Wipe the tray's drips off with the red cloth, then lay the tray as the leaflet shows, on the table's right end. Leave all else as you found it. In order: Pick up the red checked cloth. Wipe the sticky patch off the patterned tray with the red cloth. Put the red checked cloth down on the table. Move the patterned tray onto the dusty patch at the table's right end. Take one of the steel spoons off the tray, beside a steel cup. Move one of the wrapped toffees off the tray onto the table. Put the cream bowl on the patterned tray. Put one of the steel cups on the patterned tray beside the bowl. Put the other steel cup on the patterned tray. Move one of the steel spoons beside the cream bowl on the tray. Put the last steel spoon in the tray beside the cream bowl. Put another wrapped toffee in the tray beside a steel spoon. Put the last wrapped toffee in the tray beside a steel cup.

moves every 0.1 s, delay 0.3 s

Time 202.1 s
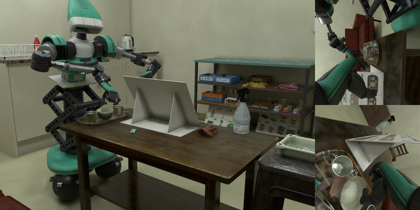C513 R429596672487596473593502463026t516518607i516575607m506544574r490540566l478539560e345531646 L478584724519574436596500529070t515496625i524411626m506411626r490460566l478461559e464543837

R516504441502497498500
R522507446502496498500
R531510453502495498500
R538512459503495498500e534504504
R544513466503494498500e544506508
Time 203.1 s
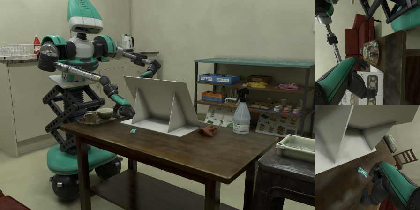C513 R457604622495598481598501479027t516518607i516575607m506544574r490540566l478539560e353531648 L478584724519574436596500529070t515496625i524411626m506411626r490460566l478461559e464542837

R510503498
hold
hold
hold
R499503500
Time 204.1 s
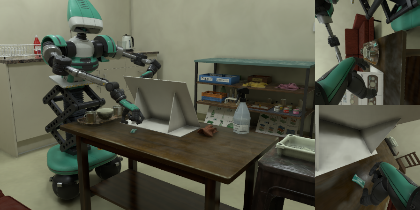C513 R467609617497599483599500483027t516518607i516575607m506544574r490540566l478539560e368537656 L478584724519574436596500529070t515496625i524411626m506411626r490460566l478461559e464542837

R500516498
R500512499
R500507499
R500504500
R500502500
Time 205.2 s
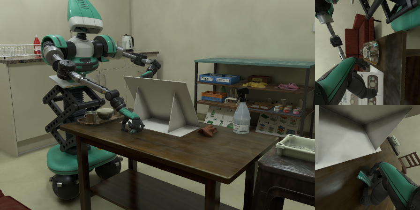C513 R467619616498598483599499484026t516518606i516575607m506544574r490540566l478539560e373544661 L478584724519574436596500529070t515496625i524411626m506411626r490460566l478461559e464542837

Ri500496501
Ri500496501
Rt500503500i500495501
Ri500495501
Rt500504500
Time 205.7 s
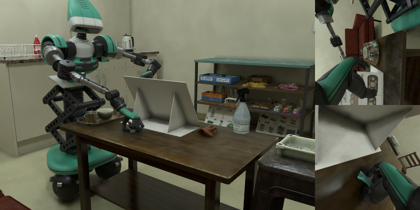C513 R468619616499598483599499484019t517523606i517569607m506544574r490540566l478539560e373544661 L478584724519574436596500529070t515496625i524411626m506411626r490460566l478461559e464543837

Rt500503500i500495500
Rt501503500i501495500
Rt501503500
Rt500500499i500499500
Rt500502499i500498499m500500498r500500498l501500498
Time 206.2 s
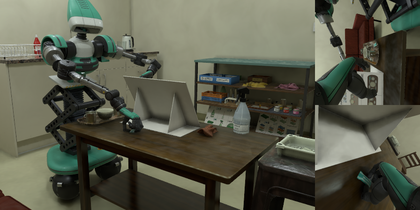C513 R467619616499598483599499484011t517528607i518563607m506544574r490540566l478539560e373544661 L478584724519574436596500529070t515496625i524411626m506411626r490460566l478461559e464543837

Rt500503498i500497498m500500497r500500497
Rt501505499i501496499m500500497l501500497
Rm500500497r500500497
Rt500502499m500500497r500500497l501500498
Ri500496499m500500497l500500498
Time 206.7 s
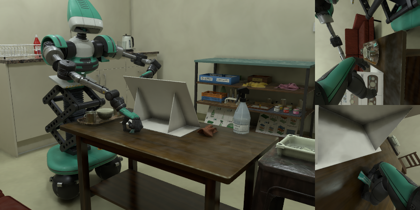C513 R467619616498598483599499484009t517529606i518562607m506544572r490540563l479539558e373544661 L478584724519574436596500529070t515496625i524411626m506411626r490460566l478461559e464543837

Rm500500497r500501497l500500498
R499501500
R499498500m500501498l500501498
R498494501
R496489501
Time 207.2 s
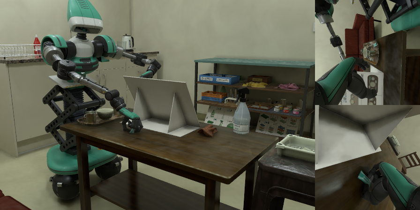C513 R467619616498598483599499484009t517530606i518562607m506544567r490541560l479539555e373544661 L478584724519574436596500529070t515496625i524411626m506411626r490460566l478461559e464542837

R490483504501501499500e479485482
R481481507503502499500t500501500r500501500e468481477
R470481513506505498500t500500499i501497499
R462483518508507497500t500501499
R454485524510508496500
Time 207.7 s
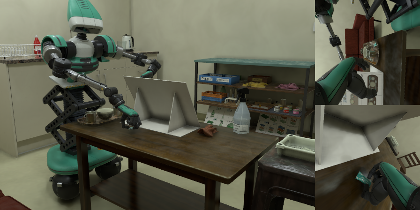C513 R465614617499599483599498483008t517530606i518562607m506545566r490541559l478540553e368540657 L478584724519574436596500529070t515496625i524411626m506411626r490460566l478461559e464543837

R449488528511510496500
R447491530512511495500
R447494531513512495500i500497498e440492499
R448498530513511495500
R451500527512510496500
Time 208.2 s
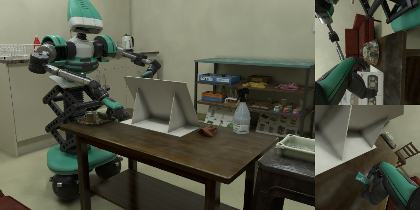C513 R443607627504600496595495469009t518530606i519562607m506545566r490542559l478540553e341533646 L478584724519574436596500529070t515496625i524411626m506411626r490460566l478461559e464543837

R458503522511509497500
R467504517509507497500
R477505511506505498500
R484505507504503499500i501497499
R492504503t499500500i500498500
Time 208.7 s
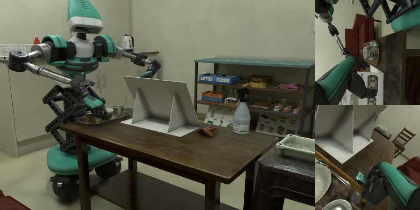C513 R420606641513598514588495452009t518530606i518562607m506545566r490542559l478540553e313530648 L478584724519574436596500529070t515496625i524411626m506411626r490460566l478461559e464543837

Rm500499501r500500501l500500501
Rm500499502
Rt500500499
hold
R499502500500500499500
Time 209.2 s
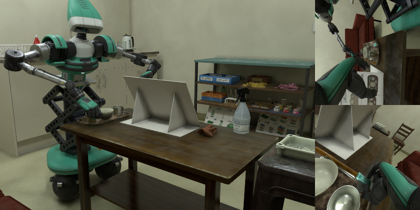C513 R414608643515597518586496448009t517529606i518561608m506544566r490542559l478540553e307529650 L478584724519574436596500529070t515496625i524411626m506411626r490460566l478461559e464542837

R499506500500500498500
R497511500500501497500
R497513501501501497500
R496513501
R496512502500500499500
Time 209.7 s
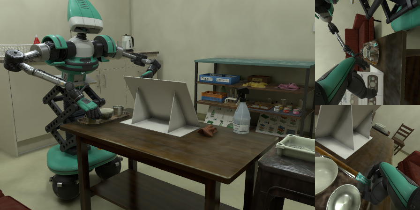C513 R414610643517597518586495448009t517529606i518561608m506544568r490542559l478540554e307530650 L478584724519574436596500529070t515496625i524411626m506411626r490460566l478461559e464542837

R497509502500500499500
R498506501r500499501l501500501
Ri500499500r500500501l500500501
Rt500499500i500501500r500501500l500500499
Rr500501499l500500499
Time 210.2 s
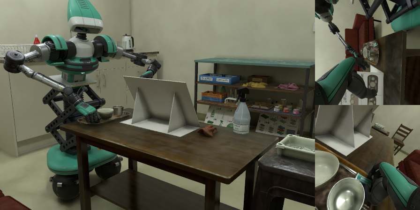C513 R413615644520596519585493448009t517529606i518562607m506544568r490542559l478540554e306532651 L478584724519574436596500529070t515496625i524411626m506411626r490460566l478461559e464542837

Rt500498500i500502500r500500499
Rt500497500i500503501
Ri499505501
Rt500499500i499505501
Ri499505501
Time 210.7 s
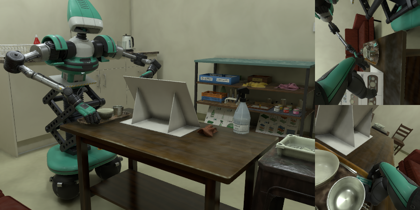C513 R413616644520596519585493448011t517527606i518562607m506544568r490542559l478540554e306532651 L478584724519574436596500529070t515496625i524411626m506411626r490460566l478461559e464543837

Ri499504501
Ri499504501
hold
hold
Ri499502502
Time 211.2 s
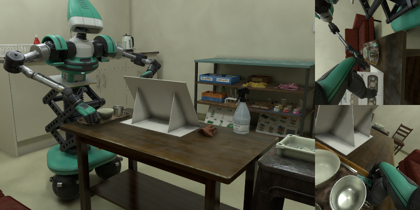C513 R413616644520596519585493448015t517525606i518566607m506544568r490542559l478540554e306532651 L478584724519574436596500529070t515496625i524411626m506411626r490460566l478461559e464542837

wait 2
R500500499
R500498499
R501494497
R501489496i500501501
R500483493i500501500m500500501r500500501l500500501
